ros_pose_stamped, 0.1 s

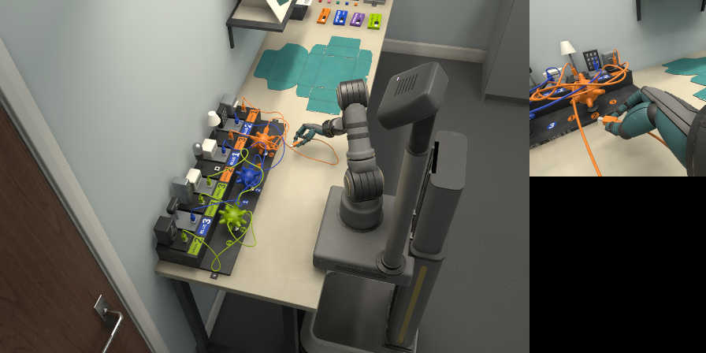R 337 -281 66, 56 60 -57, 73 -68 0, 2, tips 13 29 104, 14 50 106, 6 37 54. Base. Camera -10 1020 1491, 23 -60 -77, -96 -28 -7
pose: {position: {x: 0.3374, y: -0.2806, z: 0.0661}, orientation: {x: -0.814, y: -0.353, z: -0.424, w: 0.183}}
gripper: {position: 0.0015}
thumb: {thumb_x: 0.0135, thumb_y: 0.0293, thumb_z: 0.1044}
index: {index_x: 0.0136, index_y: 0.0500, index_z: 0.1055}
middle: {middle_x: 0.0055, middle_y: 0.0368, middle_z: 0.0540}
base: {forward: 0.0000, left: 0.0000, turn_left: 0.000}

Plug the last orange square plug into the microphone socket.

pose: {position: {x: 0.3261, y: -0.2922, z: 0.0862}, orientation: {x: -0.813, y: -0.353, z: -0.425, w: 0.183}}
gripper: {position: 0.0000}
thumb: {thumb_x: 0.0144, thumb_y: 0.0372, thumb_z: 0.1023}
index: {index_x: 0.0146, index_y: 0.0422, index_z: 0.1032}
middle: {middle_x: 0.0055, middle_y: 0.0373, middle_z: 0.0532}
base: {forward: 0.0001, left: 0.0000, turn_left: 0.000}
